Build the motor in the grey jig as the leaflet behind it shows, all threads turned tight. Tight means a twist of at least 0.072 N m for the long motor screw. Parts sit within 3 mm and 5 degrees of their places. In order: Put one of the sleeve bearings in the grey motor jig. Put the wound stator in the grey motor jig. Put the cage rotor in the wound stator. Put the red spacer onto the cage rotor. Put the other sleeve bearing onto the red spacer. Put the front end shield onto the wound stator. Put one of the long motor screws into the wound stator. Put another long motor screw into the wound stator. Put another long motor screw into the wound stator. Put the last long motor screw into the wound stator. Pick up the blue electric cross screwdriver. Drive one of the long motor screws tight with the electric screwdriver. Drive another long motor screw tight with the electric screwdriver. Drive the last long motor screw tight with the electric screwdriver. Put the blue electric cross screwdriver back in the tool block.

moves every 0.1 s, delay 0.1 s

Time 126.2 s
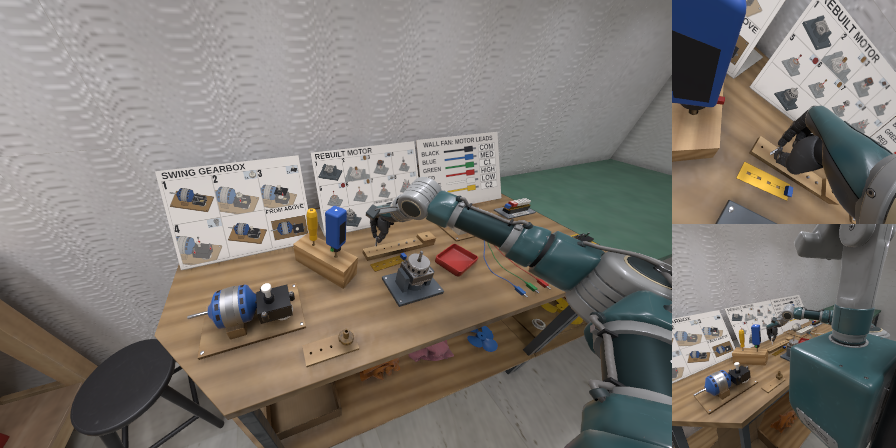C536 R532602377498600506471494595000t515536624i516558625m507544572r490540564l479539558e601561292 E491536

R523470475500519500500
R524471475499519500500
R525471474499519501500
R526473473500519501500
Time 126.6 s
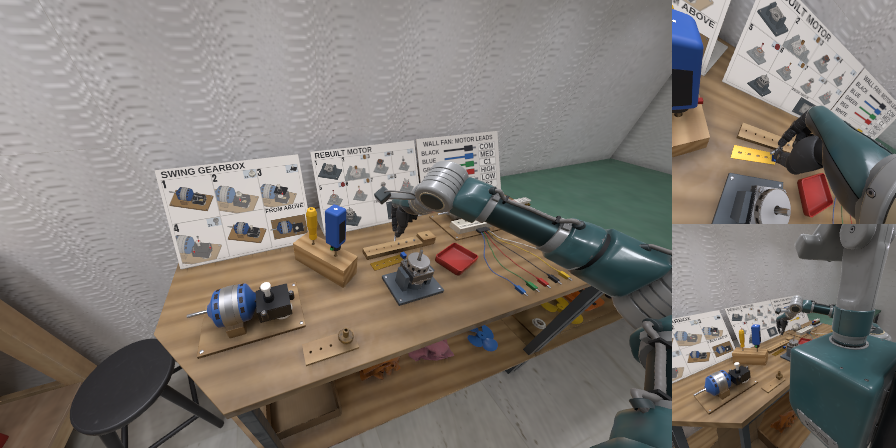C536 R544588365498600506502494600000t515536624i516558625m507544572r490540564l479539558e607557285 E491536

R527477471500519500500
R527483470499519500500
R526497472499518500500
R524513475499518500500
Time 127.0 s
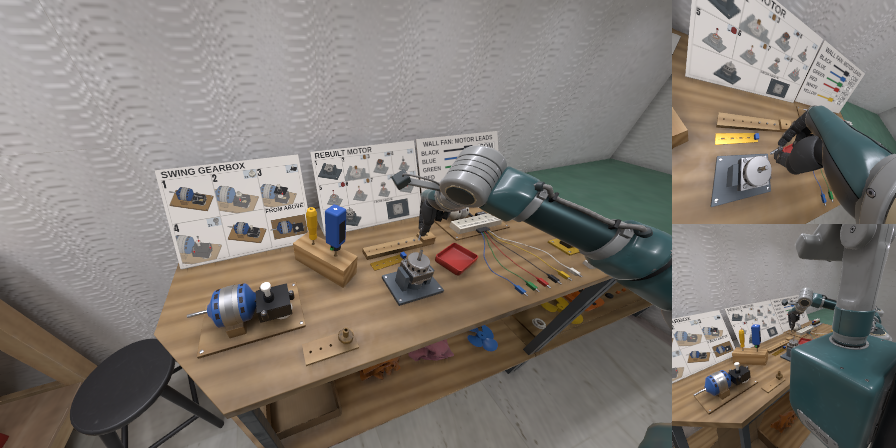C536 R556582353499600507530493595000t515536624i516558625m507544572r490540564l479539558e612556277 E491536

R517527482499518500500
R508532490499516500500
R502529496500510500500
R500521498500505499500
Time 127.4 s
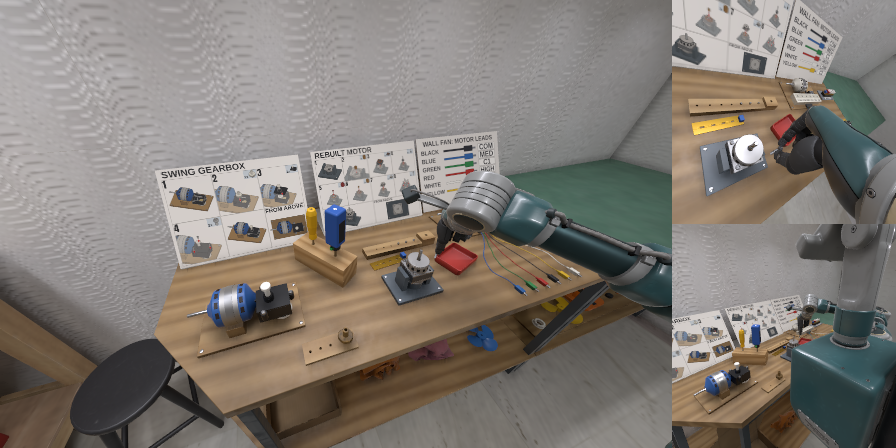C536 R561594349500600507550494586000t515536624i516558625m507544572r490540564l479539558e614559274 E491536

R500511498
hold
hold
Re502496500
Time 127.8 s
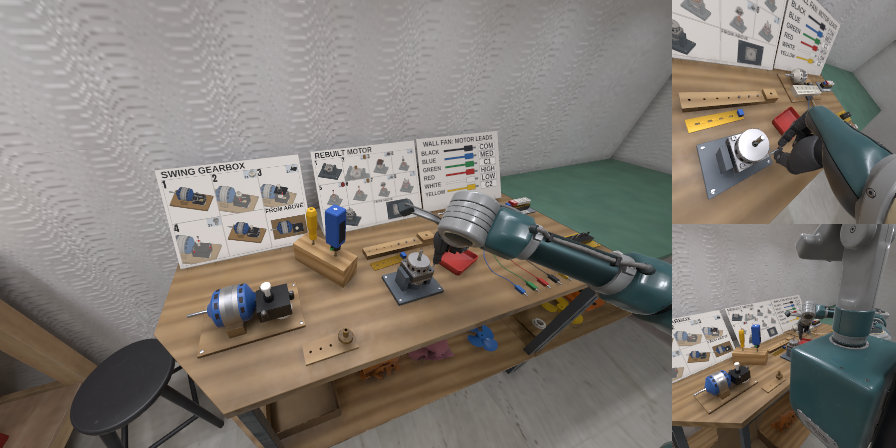C536 R561597348501600507551494586000t515536624i516558625m507544572r490540564l479539558e614559274 E491536

hold
hold
hold
hold
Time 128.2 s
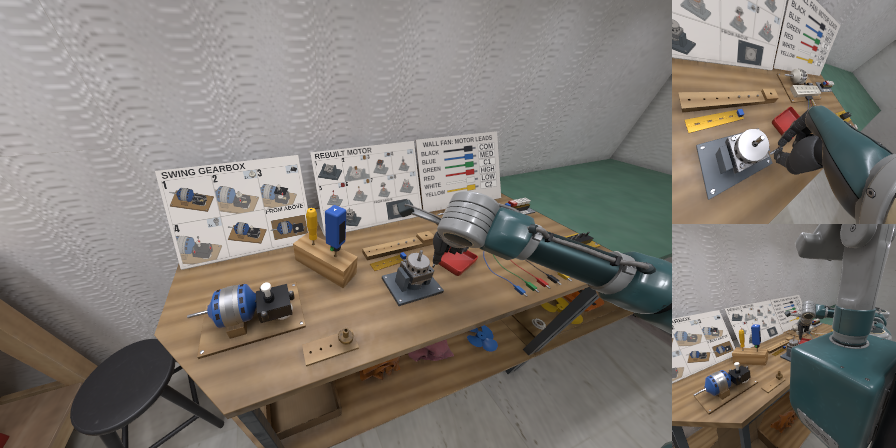C536 R561597348501600506551494586000t515536624i516558625m507544572r490540564l479539558e614559274 E491536

hold
R498501499501500500500
R497503499502500500500
R497503498502500500500
R497503498502500499500
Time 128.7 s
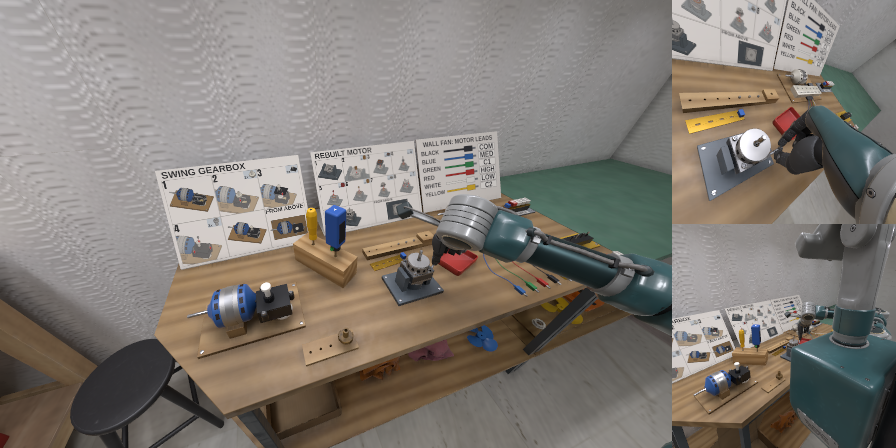C536 R560598348500600508551493585000t515536624i516558625m507544572r490540564l479539558e614559274 E491536

R497503499502500499500
R497503499502500499500
R498503499
R499503498
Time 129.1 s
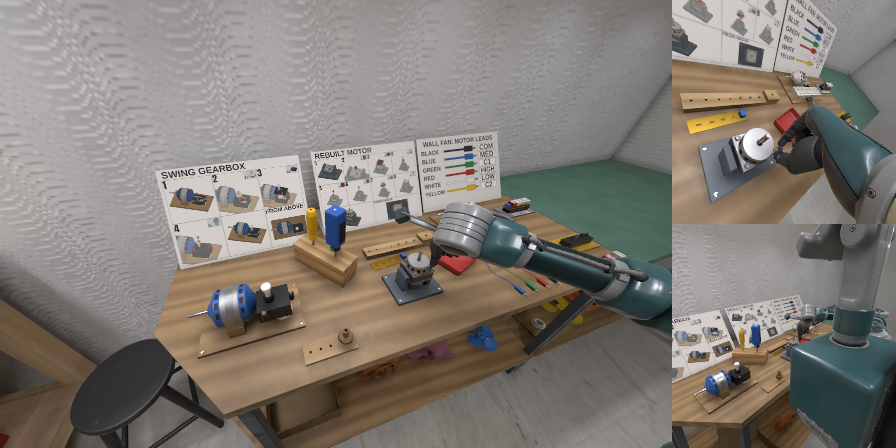C536 R560600349502599511551490585000t515536624i516558625m507544572r490540564l479539558e614560274 E491536

R500503498
R500503499
R499502499
R499502499
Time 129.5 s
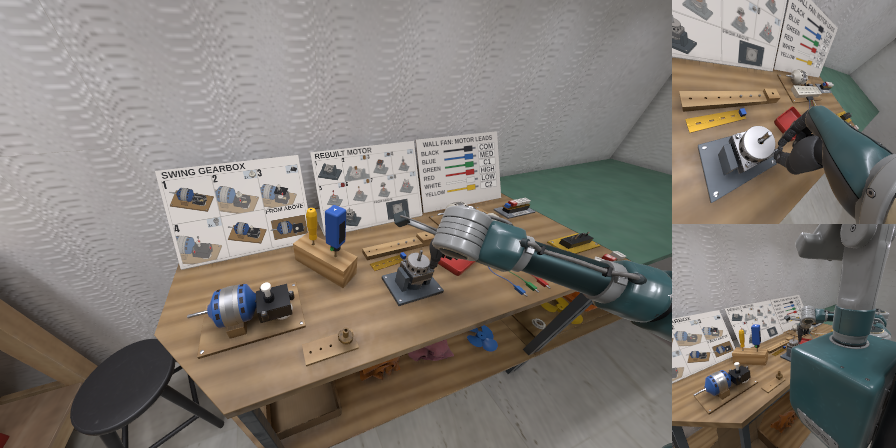C536 R560601348502599511551490585000t515536624i516558625m507544572r490540564l479539558e614560274 E491536

R499502499
hold
R499500499
hold
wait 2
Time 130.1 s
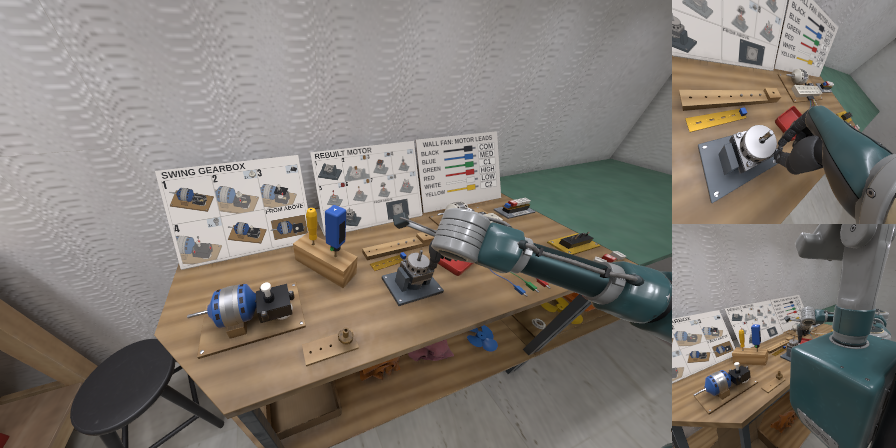C536 R560602348502599511551490585000t515536624i516558625m507544572r490540564l479539558e614560274 E491536

hold
Rt500501500i500499500
Rt500499500i500501500
Rt500498500i500502500
Rt500498500i500502500
Rt500497500i499503500
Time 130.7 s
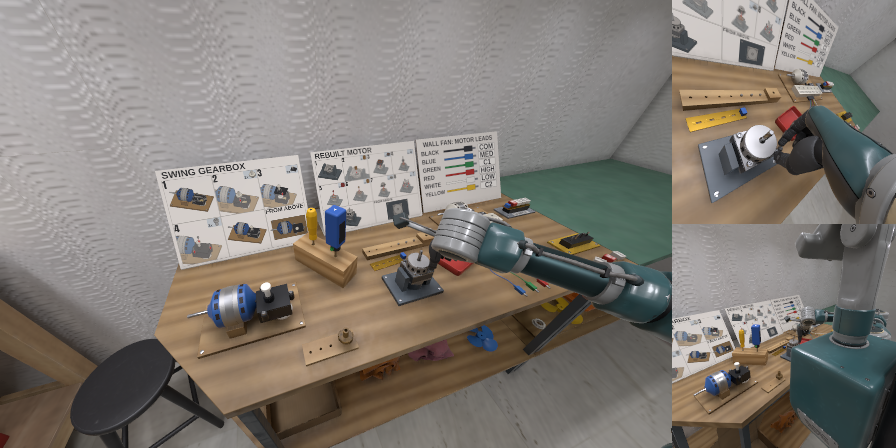C536 R560602348502599511551490585002t515535624i516559626m507544572r490540564l479539558e614560274 E491536

Rt500495500i499504500m500500501r500500501l500500501
Rm500500502r500500502
hold
Rl500500501
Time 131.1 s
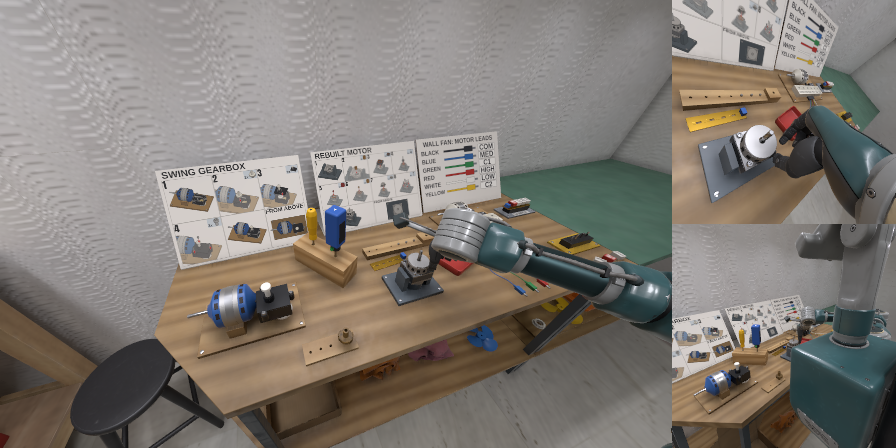C536 R560602348502599511551490585009t514530624i515563626m507544574r490540566l479539559e614560274 E491536

R499498499i500501500
R499492499
R498485499500498500500
R496477500500492500500
R494472500499486500500
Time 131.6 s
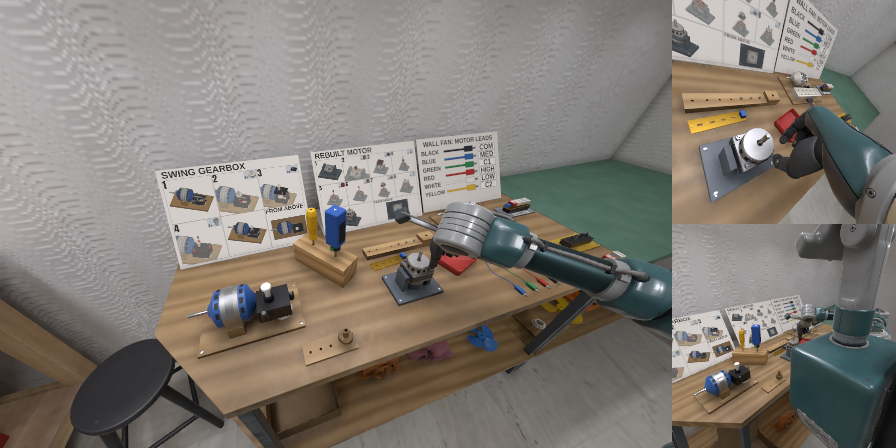C536 R559595349501599510545490589009t514530624i515564625m507544574r490540566l479539560e614559273 E491536

R488470502499483499500
R483470503499482499500
R477473505499481499500
R474476506499481500500
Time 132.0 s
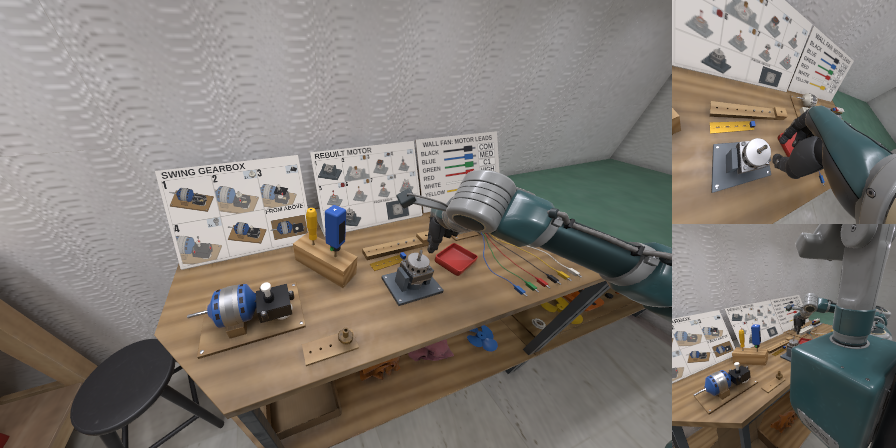C536 R551583351500600509519491598009t514530624i515564625m507544574r490540566l479539560e613557275 E491536

R472479506499482500500
R471481506499482499500e491493515
R469483507499482499500e490492516
R469485507499482499500
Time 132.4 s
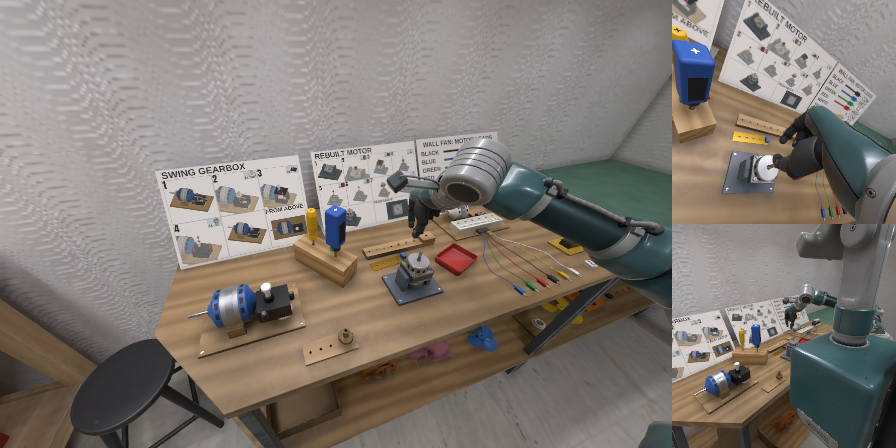C536 R540577354499600507495493600009t514530624i515564625m507544574r490540566l479539560e609554282 E491536

R468486507499481500500
R468487508499481500500
R467488508499482500500
R467489507499482499500
